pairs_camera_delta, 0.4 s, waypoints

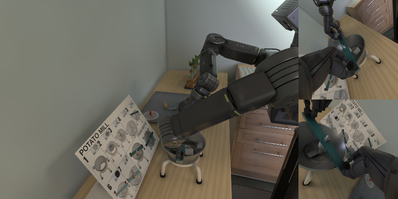R 169 97 862, 7 88 47, -99 10 -4, 11, tips 12 23 104, 12 56 105, 6 38 53, -8 35 48, -18 35 43. L 109 198 684, 7 88 47, -24 48 -85, 11, tips 12 -23 104, 13 -56 106, 6 -38 53, -9 -35 48, -18 -35 43. Base. Camera 1498, -7 -88 -47

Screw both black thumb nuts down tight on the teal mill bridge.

R: position x=+1 y=-1 z=-1 rotation rx=-0.6 ry=-8.4 rz=-4.6 grip=+1 thumb thumb_x=+0 thumb_y=-1 thumb_z=+0 index index_x=+0 index_y=+1 index_z=+0 middle middle_x=+0 middle_y=+0 middle_z=+0 ring ring_x=+0 ring_y=+1 ring_z=-1 little little_x=+1 little_y=-1 little_z=+1 | L: position x=+1 y=+1 z=-1 rotation rx=-0.7 ry=-8.8 rz=-4.8 grip=+1 thumb thumb_x=+0 thumb_y=+1 thumb_z=+0 index index_x=+0 index_y=-1 index_z=+0 middle middle_x=+0 middle_y=+0 middle_z=+0 ring ring_x=+1 ring_y=+1 ring_z=+1 little little_x=+0 little_y=+0 little_z=+0 | base forward=+0 left=+0 turn_left=+0.0
